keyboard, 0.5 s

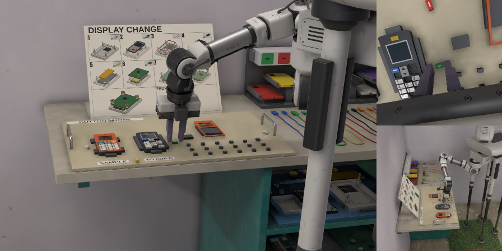R -17 600 1611, -6 97 22, 97 0 26, 21. Base. Camera 633, 1 33 94, 100 -3 0

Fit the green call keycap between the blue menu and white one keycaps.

> a1 r1 w2 k11 l3
